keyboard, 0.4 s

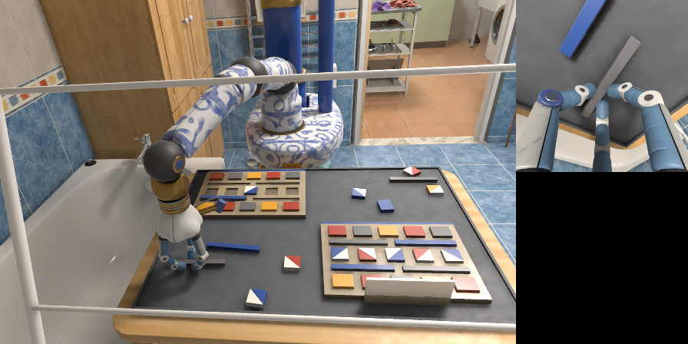R -196 567 579, 0 100 0, -7 0 -100, 17, tips 0 -18 146, 13 8 146, -14 9 146. Base. Camera 593, -4 52 85, 100 8 0

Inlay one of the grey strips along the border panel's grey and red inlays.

> d4 r25 w22 x15
